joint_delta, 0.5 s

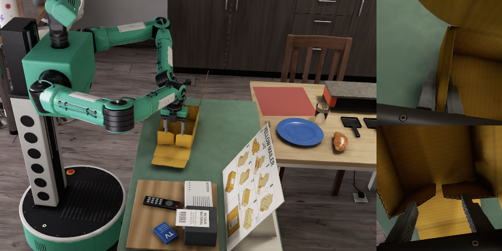R joints 103 33 -107 104 98 -76 -16, 563 -116 87, 2 1 -100, 100 -9 2, 63. L joints 93 34 -108 115 52 -71 89, 597 107 34, 54 -2 -84, -5 -100 0, 9. Torso joints 539. Base. Camera 731 -1632 1208, -6 81 -58, 99 10 4

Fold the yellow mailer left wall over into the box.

R489496492492498502495503 L482497489486485517503498 T497 B500500500
